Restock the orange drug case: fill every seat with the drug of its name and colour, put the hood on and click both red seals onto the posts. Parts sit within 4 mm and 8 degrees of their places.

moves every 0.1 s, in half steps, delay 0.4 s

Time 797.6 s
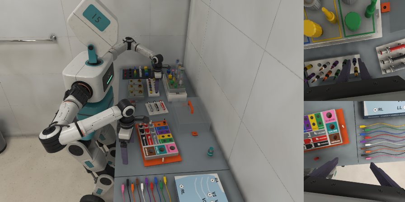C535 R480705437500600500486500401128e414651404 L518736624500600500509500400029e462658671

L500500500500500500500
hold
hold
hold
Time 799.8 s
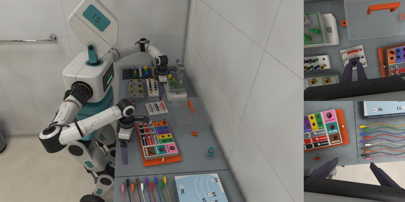C535 R480705437500600500486500401128e414651404 L525715571500600501515501401015e496650640

L515494395498496498500
L513500395498496498500
L513512397
L514524403498498500500
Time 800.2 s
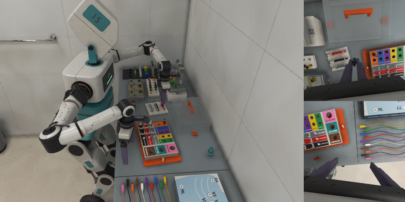C535 R480705437500600500486500401128e414651404 L528713545499600501518501402015e504647618

L511540425498498500500
L508552449
L505552472
L503546488
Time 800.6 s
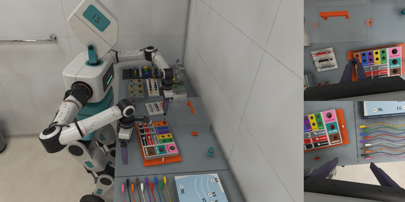C535 R480705437500600500486500401128e414651404 L530716523499600501520501402015e506649595

L500528496
hold
hold
hold
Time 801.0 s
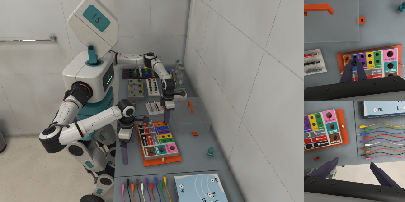C535 R480705437500600500486500401128e414651404 L531726517499600501520501402015e506654587

L502506502
L502512502
L502516500
L500516500
L500510500
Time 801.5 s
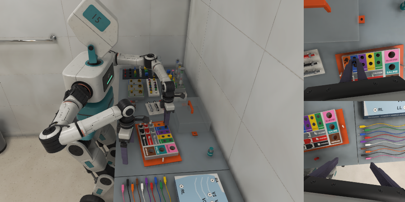C535 R480705437500600500486500401128e414651404 L531727517500600500520500402015e506655587

hold
L500500500
hold
L500502500
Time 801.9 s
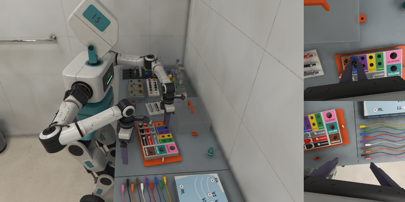C535 R480705437500600500486500401128e414651404 L531730517499600500520501402015e506657587

L500510500
L500518500
L500520500
L500516500502500500510
L500510500500500500509
